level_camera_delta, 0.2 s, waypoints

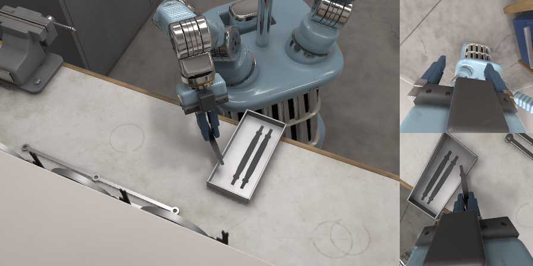R -24 863 559, 13 91 -39, -94 0 -33, 12. L 509 858 870, 0 100 0, -94 0 -35, 94. Camera 1818, -4 84 54, 100 5 0

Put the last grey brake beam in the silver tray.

R511500497499519500489 L500500500500500500500
